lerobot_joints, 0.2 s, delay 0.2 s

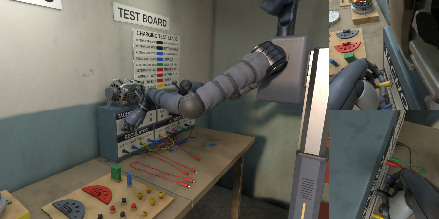R joints 51 1 -52 68 20 -91 152, 650 15 169, 46 51 -73, 0 -82 -58, 0, tips 16 38 105, 18 59 109, 7 45 63, -10 43 56, -22 41 51. L joints 45 43 -47 81 24 -82 134, 653 386 167, 53 -20 -82, 4 -97 26, 0, tips 15 -38 105, 18 -59 109, 7 -45 62, -10 -43 56, -22 -42 51. Torso joints 811. Base. Camera -129 1115 496, 59 -78 -21, -80 -60 0
{"right_j1.pos": 51.4, "right_j2.pos": 0.7, "right_j3.pos": -51.8, "right_j4.pos": 67.9, "right_j5.pos": 20.4, "right_j6.pos": -91.0, "right_j7.pos": 151.9, "right_grip.pos": 0, "right_thumb_x.pos": 15.8, "right_thumb_y.pos": 38.0, "right_thumb_z.pos": 105.1, "right_index_x.pos": 18.1, "right_index_y.pos": 58.8, "right_index_z.pos": 108.8, "right_middle_x.pos": 6.5, "right_middle_y.pos": 44.7, "right_middle_z.pos": 62.9, "right_ring_x.pos": -10.2, "right_ring_y.pos": 42.6, "right_ring_z.pos": 55.9, "right_little_x.pos": -21.8, "right_little_y.pos": 41.5, "right_little_z.pos": 50.7, "left_j1.pos": 44.8, "left_j2.pos": 43.0, "left_j3.pos": -47.3, "left_j4.pos": 81.5, "left_j5.pos": 24.1, "left_j6.pos": -81.8, "left_j7.pos": 133.7, "left_grip.pos": 0, "left_thumb_x.pos": 14.8, "left_thumb_y.pos": -37.7, "left_thumb_z.pos": 105.1, "left_index_x.pos": 18.1, "left_index_y.pos": -58.7, "left_index_z.pos": 108.8, "left_middle_x.pos": 6.6, "left_middle_y.pos": -45.4, "left_middle_z.pos": 62.4, "left_ring_x.pos": -10.4, "left_ring_y.pos": -43.2, "left_ring_z.pos": 55.6, "left_little_x.pos": -21.9, "left_little_y.pos": -41.8, "left_little_z.pos": 50.8, "t1.pos": 810.8, "forward.pos": 0.0, "left.pos": 0.0, "turn_left.pos": 0.0}

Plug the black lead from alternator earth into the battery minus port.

{"right_j1.pos": 50.8, "right_j2.pos": 1.3, "right_j3.pos": -51.7, "right_j4.pos": 70.3, "right_j5.pos": 19.9, "right_j6.pos": -91.8, "right_j7.pos": 152.4, "right_grip.pos": 0, "right_thumb_x.pos": 16.4, "right_thumb_y.pos": 39.3, "right_thumb_z.pos": 104.2, "right_index_x.pos": 18.7, "right_index_y.pos": 56.2, "right_index_z.pos": 107.9, "right_middle_x.pos": 6.5, "right_middle_y.pos": 44.7, "right_middle_z.pos": 62.8, "right_ring_x.pos": -10.7, "right_ring_y.pos": 42.1, "right_ring_z.pos": 56.3, "right_little_x.pos": -21.4, "right_little_y.pos": 41.5, "right_little_z.pos": 50.7, "left_j1.pos": 44.3, "left_j2.pos": 43.5, "left_j3.pos": -47.0, "left_j4.pos": 83.1, "left_j5.pos": 24.0, "left_j6.pos": -82.1, "left_j7.pos": 134.0, "left_grip.pos": 0, "left_thumb_x.pos": 15.4, "left_thumb_y.pos": -39.1, "left_thumb_z.pos": 104.2, "left_index_x.pos": 18.6, "left_index_y.pos": -56.1, "left_index_z.pos": 107.9, "left_middle_x.pos": 6.6, "left_middle_y.pos": -44.9, "left_middle_z.pos": 62.8, "left_ring_x.pos": -10.2, "left_ring_y.pos": -42.7, "left_ring_z.pos": 55.7, "left_little_x.pos": -21.3, "left_little_y.pos": -41.1, "left_little_z.pos": 50.9, "t1.pos": 811.2, "forward.pos": 0.0, "left.pos": 0.0, "turn_left.pos": 0.0}
